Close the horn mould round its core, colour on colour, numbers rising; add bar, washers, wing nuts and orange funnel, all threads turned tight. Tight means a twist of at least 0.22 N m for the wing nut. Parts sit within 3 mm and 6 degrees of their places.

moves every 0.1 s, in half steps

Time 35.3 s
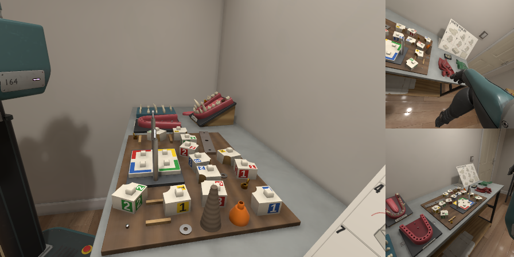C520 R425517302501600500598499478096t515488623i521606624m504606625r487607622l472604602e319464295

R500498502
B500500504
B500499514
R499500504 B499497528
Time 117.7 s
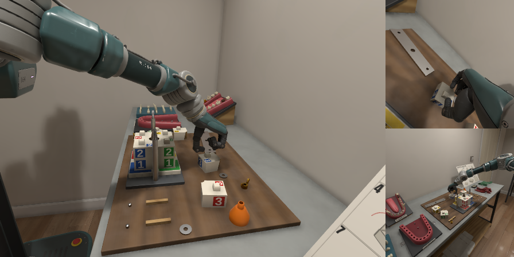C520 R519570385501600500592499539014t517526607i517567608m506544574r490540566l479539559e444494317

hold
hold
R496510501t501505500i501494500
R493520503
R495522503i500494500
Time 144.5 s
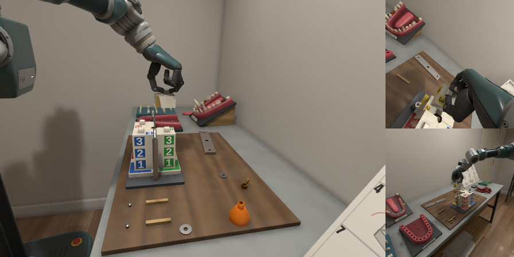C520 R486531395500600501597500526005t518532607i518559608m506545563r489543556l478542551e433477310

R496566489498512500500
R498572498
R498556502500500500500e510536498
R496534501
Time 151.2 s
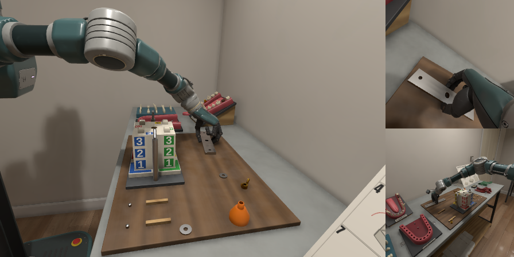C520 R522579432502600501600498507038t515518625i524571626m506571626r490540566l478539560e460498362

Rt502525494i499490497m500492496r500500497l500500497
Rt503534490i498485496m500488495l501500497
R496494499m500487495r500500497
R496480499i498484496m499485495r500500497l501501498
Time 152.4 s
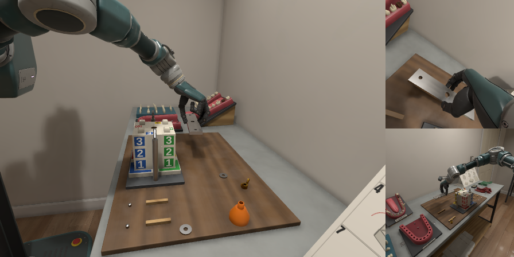C520 R505553412502600501599497511034t515521624i523570625m506570625r490541557l478541552e451481333

R427438424498492500500r500501499l500501499e440486400
R427436422498494502500e434498401
R429438422500494502500e428508404
R434442429500494502500e429512418
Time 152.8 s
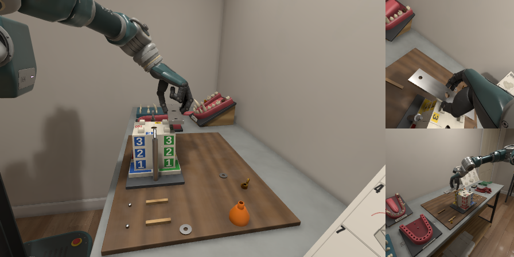C520 R490539395503600502599497517034t515521624i523570625m506570625r490542556l478542551e437480312

R441452438498494502500
R453480450
R463508462500496502500
R479522479
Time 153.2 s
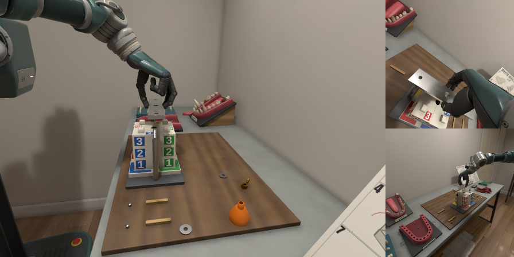C520 R479535383502600501598498520034t515521624i523570625m506570625r490542556l478542551e426486300

R491524493
R496516501
hold
hold
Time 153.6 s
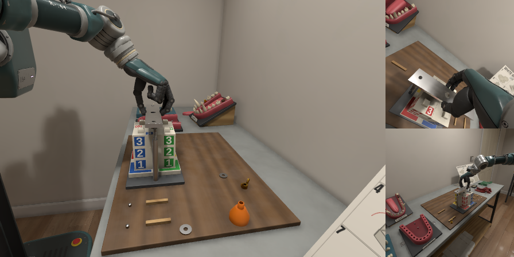C520 R478539382502600501598498520034t515521624i523570625m506570625r490542556l478542551e425488299

hold
hold
R500504500
R502510500
R500514500
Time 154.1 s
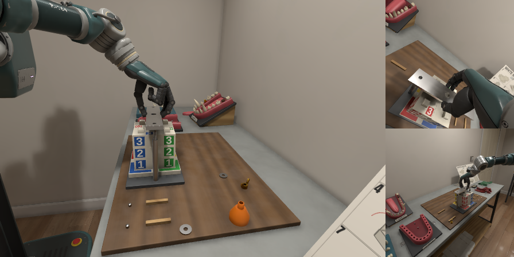C520 R479540382502600501598498520034t515521624i523570625m506570625r490542556l478542551e425489299

R498512502
hold
R498500502
R498498502500502498500
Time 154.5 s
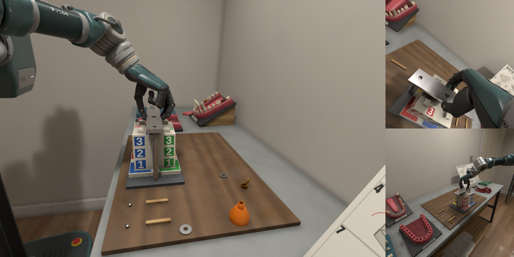C520 R479542382502600501598498520034t515521624i523570625m507570625r490542556l478542551e425489299

hold
hold
R498510502
R498522502
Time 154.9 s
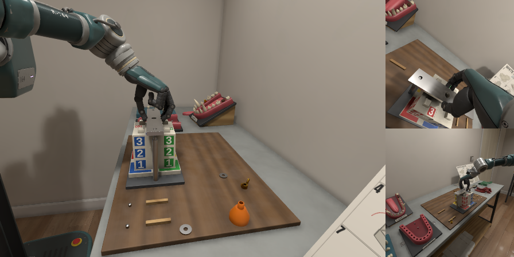C520 R479544382502600502598498520034t515521624i523570625m507570625r490542556l478542551e425489299

R498526502
R496520501
R496510501
hold
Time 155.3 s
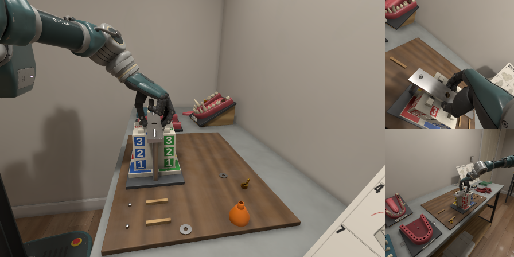C520 R479547382503600502598497520034t515521624i523570625m507571625r490542556l478542551e425490299

hold
R498506502t501516496i499492498m499493498
Rt501500500i500500501m500499500
Rt500499500i500501500m500501500
R496504499t500499500i500502500m500502500
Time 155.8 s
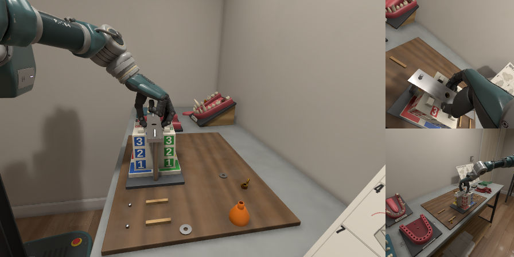C520 R479548382502600502598497520038t515519624i523571626m506572625r490542556l478542551e426490299

Rt500499500i500502500m500502500
Rt500498500i500503500m500503500
Rt500495500i500505500m500505500r500500503l500499503
Rr500499504
